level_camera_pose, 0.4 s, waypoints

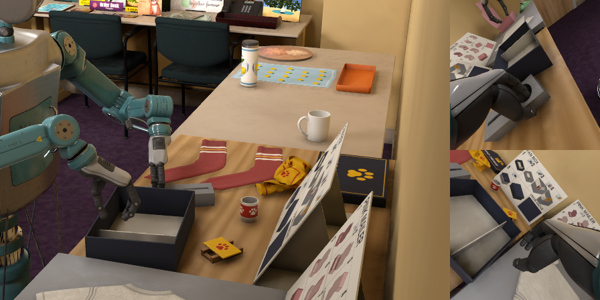R -223 703 1346, 0 100 0, 100 0 4, 31, tips 15 23 125, 21 70 125, 5 70 125. L -170 824 1745, 0 100 0, -16 0 99, 27, tips 15 -26 125, 21 -67 125, 4 -68 126. Base. Camera 865, 1 38 93, 100 -2 0
R444676587500600500600500504031t500500500i500500500m500500500 L458706686500600500484500599027t500500500i500500500m500500500 B500500500

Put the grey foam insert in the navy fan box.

L458706686500600500483500599018t500493500i500505500m500506500
